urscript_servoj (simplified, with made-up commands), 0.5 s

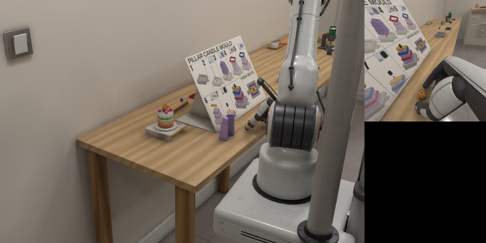R joints 76 25 135 133 40 -122, 325 -484 21, 62 0 -78, 0 -100 -1, 25, tips 21 34 177, 21 99 178, 9 62 105, -14 57 94, -30 55 84. Torso joints 494. Base. Camera -162 971 744, 43 -79 -43, -88 -48 0
servoj([1.3225, 0.4434, 2.3562, 2.3265, 0.6924, -2.1307])
rq_move(209)
set_thumb([0.021, 0.034, 0.177])
set_index([0.021, 0.099, 0.178])
set_middle([0.009, 0.062, 0.105])
set_ring([-0.014, 0.057, 0.094])
set_little([-0.030, 0.055, 0.084])
set_torso([0.494])
set_base([0.000, 0.000, 0.0000])

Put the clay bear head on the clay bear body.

servoj([1.3211, 0.4443, 2.3568, 2.3304, 0.6929, -2.1340])
rq_move(239)
set_thumb([0.021, 0.047, 0.177])
set_index([0.022, 0.087, 0.178])
set_ring([-0.014, 0.058, 0.093])
set_little([-0.030, 0.056, 0.084])
set_base([0.000, 0.000, 0.0001])
